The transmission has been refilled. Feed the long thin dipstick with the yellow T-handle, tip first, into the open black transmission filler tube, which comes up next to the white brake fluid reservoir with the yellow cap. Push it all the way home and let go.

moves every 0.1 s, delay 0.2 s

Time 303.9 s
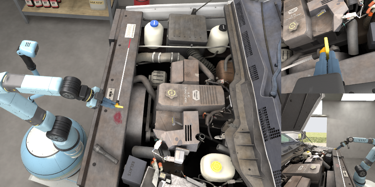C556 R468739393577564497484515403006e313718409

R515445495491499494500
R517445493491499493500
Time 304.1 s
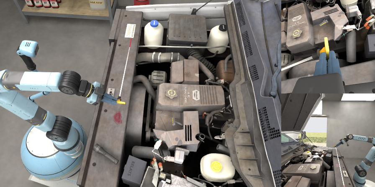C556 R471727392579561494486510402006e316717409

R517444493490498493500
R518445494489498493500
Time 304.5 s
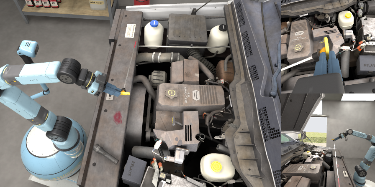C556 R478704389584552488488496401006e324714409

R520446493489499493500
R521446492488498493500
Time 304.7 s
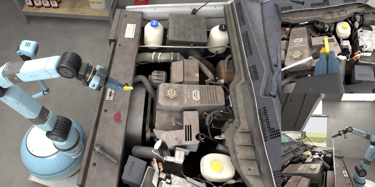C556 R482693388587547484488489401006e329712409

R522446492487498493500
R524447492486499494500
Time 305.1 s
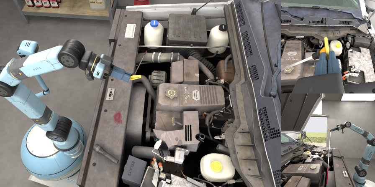C556 R491671385591536479489472405006e342708407

R527448492484498493500
R529450492483498494500
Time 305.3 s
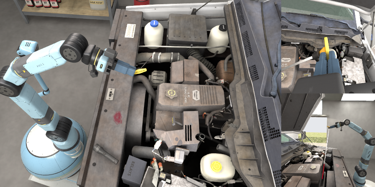C556 R497660383593530476489462408006e350707406

R530453492482498494500
R531457492482498494500
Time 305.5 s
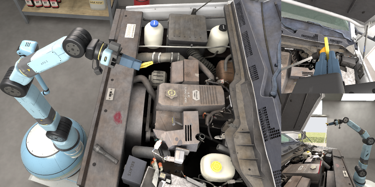C556 R502649381594523475488452413006e359706405

R531461492481498494500
R531466492481497495500
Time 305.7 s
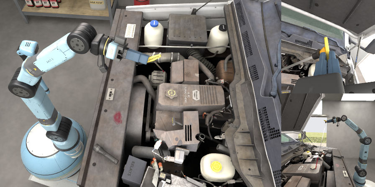C556 R509640380595516473488441420006e369705403

R531471493482497496500
R532478493482497496500
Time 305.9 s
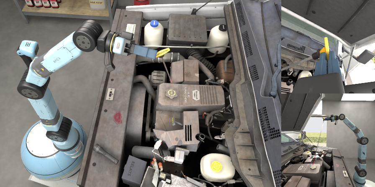C556 R515633378596509473487431429006e379705402

R531483494482497496500
R528488494483497497500
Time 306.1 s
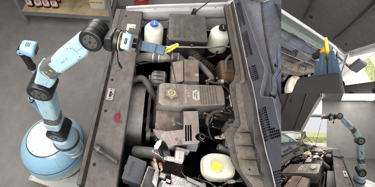C556 R522627377597504475487423438006e389707400

R526492496484496498500
R523496497486496498500
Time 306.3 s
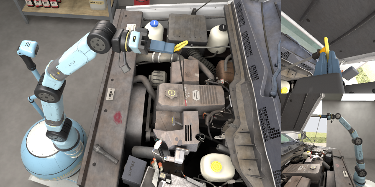C556 R528624375597498476486415448006e397708399

R519499497489497498500
R515501498491498499500
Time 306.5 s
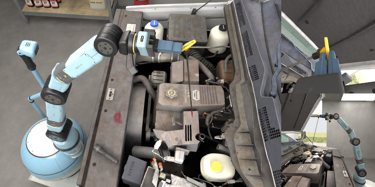C556 R534623375598495480486410458006e404710397

R512501498493498499500
R507500499496498499500
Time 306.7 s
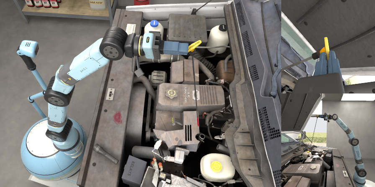C556 R538624374598492482486407465006e408711396

hold
hold
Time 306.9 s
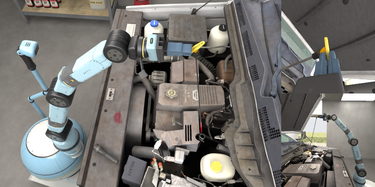C556 R541624373598491484486406469006e410712395

R499499501
hold
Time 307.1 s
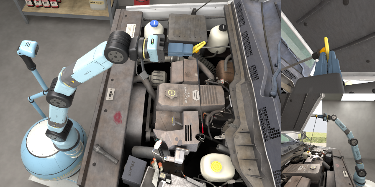C556 R541624373598491484486406469006e410712394

hold
hold
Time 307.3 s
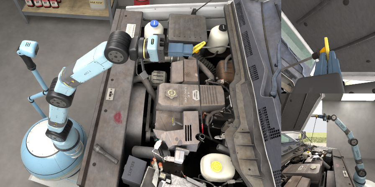C556 R541624374598491484486406469006e410712394

hold
R498498501
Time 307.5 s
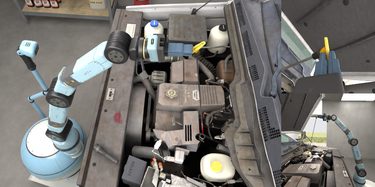C556 R541624374598491484486406469006e410712394

hold
hold
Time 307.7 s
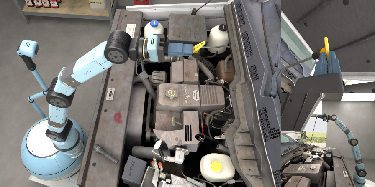C556 R541624374598491484486406469006e410712394

hold
R502500498499500500506
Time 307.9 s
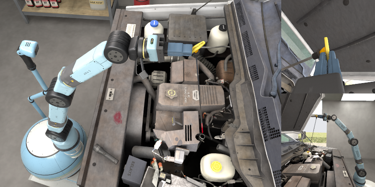C556 R541624374598491484486406469006e409712394

R504503496499500501500
R507506494500501501500
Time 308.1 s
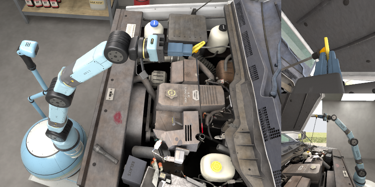C556 R541624374598491484486406469006e409712394

R509508495500501501500
R513511497500500502500
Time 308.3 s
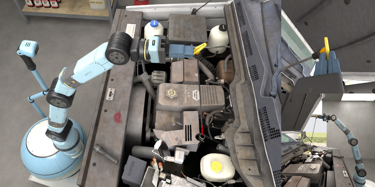C556 R542626373598492484487405470006e410712394

R516513498501500503500
R519516497501500503500
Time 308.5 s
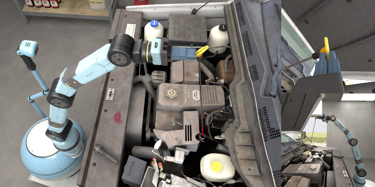C556 R544628372598493484488405470006e411713394

R522520497501500504500
R525525495500500504500
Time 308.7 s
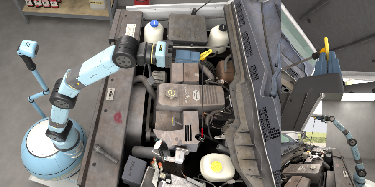C556 R548631371599495484490405469006e414714393

R527528496500500505500
R527529495501501505500
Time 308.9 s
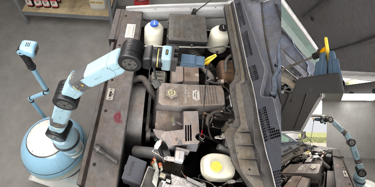C556 R553636370599498484493405469006e417715393

R529532496502502505500
R529534495501502505500
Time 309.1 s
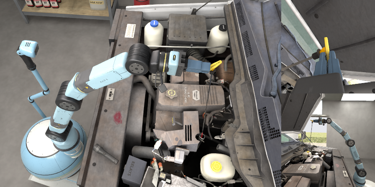C556 R559642369599502484497405469006e420716392

R528535495501502506500
R529537495501503506500
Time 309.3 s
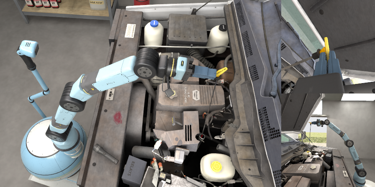C556 R565650368598506482499405468006e424718392

R527539496501504506500
R520544497501505504500
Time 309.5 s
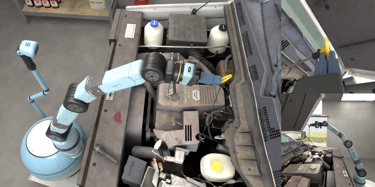C556 R572658367598510481503406467006e427720392

R512548498501506503500
R503550501500506501500
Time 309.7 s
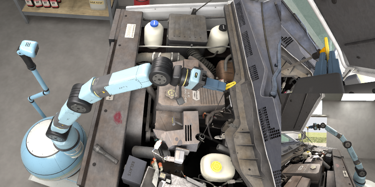C556 R578667366596514478506406466006e431722392

R500553501500506501500
R498553501500506501500
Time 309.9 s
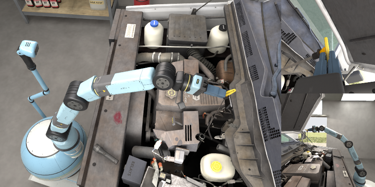C556 R580677366595516473506406465006e427720395

R498553501500506501500
R499554501500505501500
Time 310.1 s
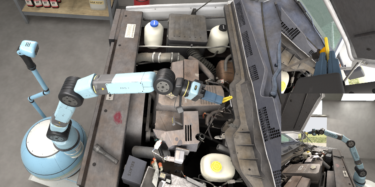C556 R580689366594515469504406465006e422717398

R498554501500504501500
R499553500500504502500
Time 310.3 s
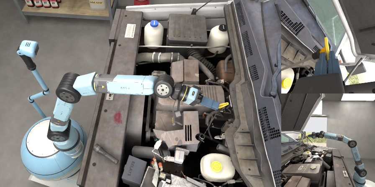C556 R580701366593516466503406465006e419715403

R499553500500503503500
R500554499500501504500
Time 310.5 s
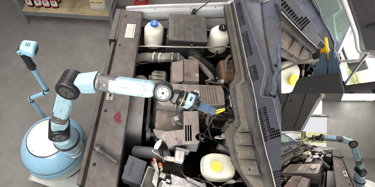C556 R579712366592516463503406465006e417715408

R499555499500500504500
R499555499500500504500
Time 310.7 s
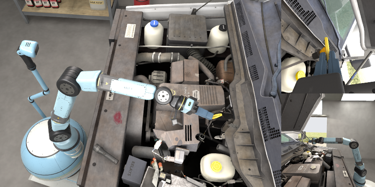C556 R579724366591518462504406465006e418715413

R499553500499500504500
R499550499499500504500
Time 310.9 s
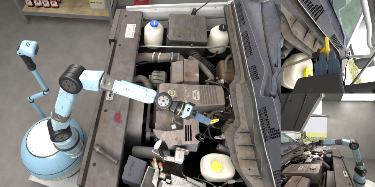C556 R580735366590520462506407465007e419716417

R499546500498500503500
R499540499498500503500
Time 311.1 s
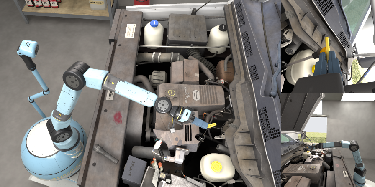C556 R580747366590522462508407465007e422719424

R499534500
R498527498499501502500
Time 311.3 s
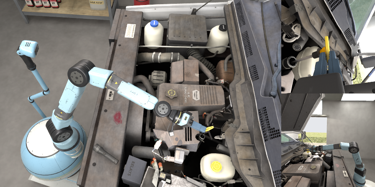C556 R580756366590523462510406466007e426722431

R499522501
R499511499
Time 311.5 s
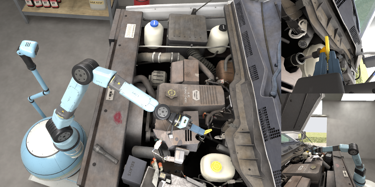C556 R580763365590524462511406466007e430726437

R499503500
hold
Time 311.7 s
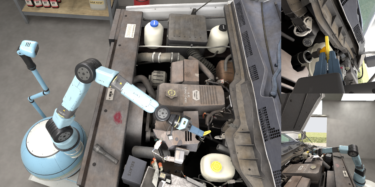C556 R580768365589524462511406466007e432729440

hold
R498503502
R498507504
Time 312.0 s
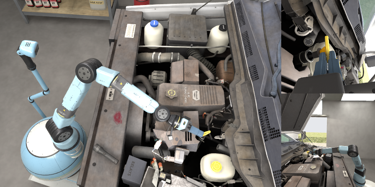C556 R580768366589524462511407466007e433729441

R498510504e504505508
R498510501
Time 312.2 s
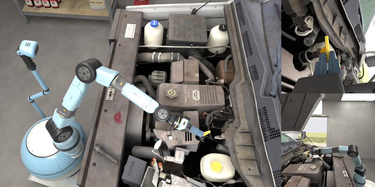C556 R579769366589524462511407466007e433730442

R499511500
R499512500499500501500
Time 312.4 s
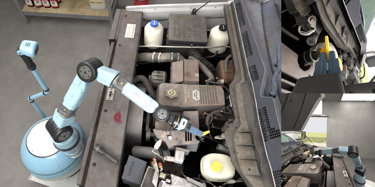C556 R579771367589524462511406466007e434731444

R499512500499500501506
R499514501
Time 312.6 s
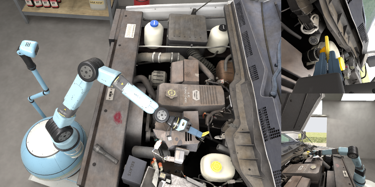C556 R579774367589524462511406466007e435732445

R499516501
R499516501
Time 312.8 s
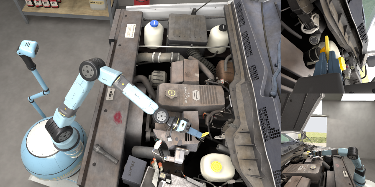C556 R579774366590522462509406467007e436735448

R499512501
R499507501502499504500
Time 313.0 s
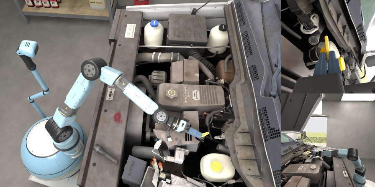C556 R579774366590521461508406468007e438737450

R499502501
R499497501
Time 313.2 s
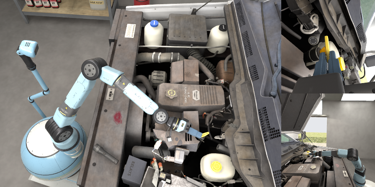C556 R579774366590521461508406468007e438737450

hold
R499496501499500502500
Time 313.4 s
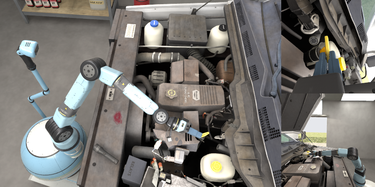C556 R579774366590522462509406466007e436735448

hold
hold
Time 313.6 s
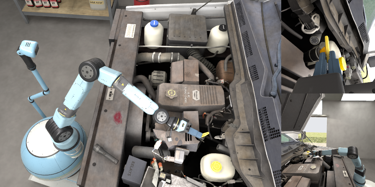C556 R579774366590524462510407466007e435733445

hold
hold
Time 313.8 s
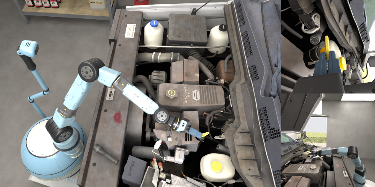C556 R579774366589525462511407466007e435732445

hold
R499497501499500500510
R499498501499500500509
hold
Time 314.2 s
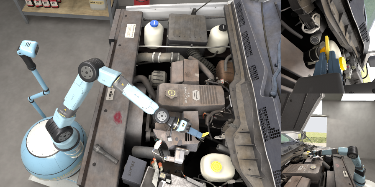C556 R579774366589525462511407466007e435732445

R498499500
R493496503
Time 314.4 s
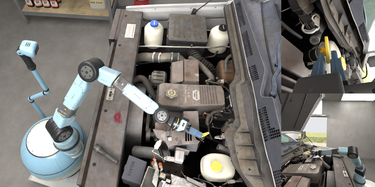C556 R579774367589524462511407466017e435732445

R488493505
R483486507
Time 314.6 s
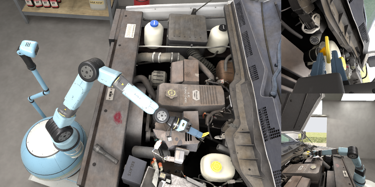C556 R579774367589524462511406466016e435732445

R481480508500500500534
R479471509
